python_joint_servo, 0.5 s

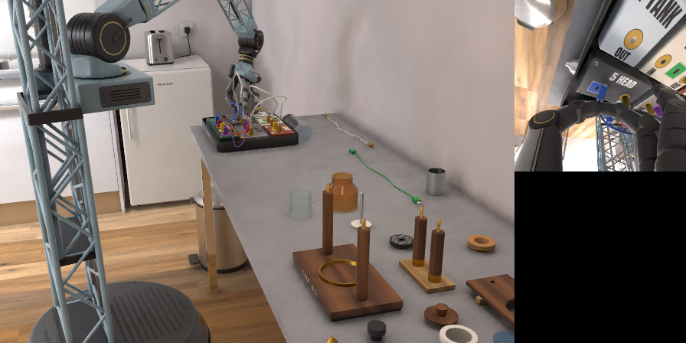R joints -27 63 10 72 -6 72 114, 637 392 89, -40 -20 -90, 26 -96 10, 0, tips 0 -12 159, 30 97 175, 0 6 161, -30 97 175. Torso joints 576. Base. Camera -250 -1659 599, 41 85 -33, 90 -44 -3
arm.servo_j([-0.474, 1.094, 0.182, 1.265, -0.112, 1.253, 1.985])
arm.gripper.move(0.000)
arm.move_thumb(0.000, -0.012, 0.159)
arm.move_index(0.030, 0.097, 0.175)
arm.move_middle(0.000, 0.006, 0.161)
arm.move_ring(-0.030, 0.097, 0.175)
torso.move(0.576)
base.move(0.000, 0.000, 0.000)

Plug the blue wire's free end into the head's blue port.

arm.servo_j([-0.455, 1.043, 0.206, 1.329, -0.087, 1.195, 1.963])
arm.move_thumb(0.000, -0.007, 0.156)
arm.move_middle(0.000, -0.002, 0.157)
